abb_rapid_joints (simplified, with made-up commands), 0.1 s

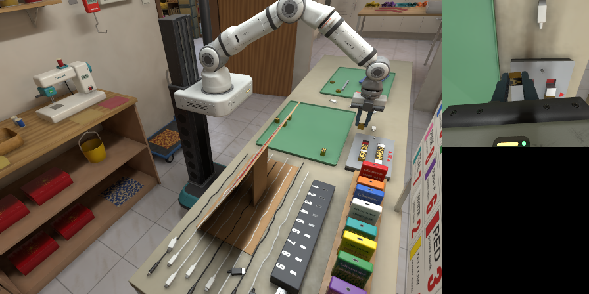R joints -4 55 73 0 52 -91, 724 44 77, 0 0 -100, 100 9 0, 21. Torso joints 573. Base. Camera 737 -964 642, -47 65 -59, 84 53 -9
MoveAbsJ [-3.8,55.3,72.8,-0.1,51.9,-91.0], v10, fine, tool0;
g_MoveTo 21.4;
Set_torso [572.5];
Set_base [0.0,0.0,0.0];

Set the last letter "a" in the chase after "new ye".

MoveAbsJ [0.1,58.7,66.5,-0.4,54.6,-91.8], v400, fine, tool0;
g_MoveTo 15.6;
Set_base [0.1,0.0,0.0];
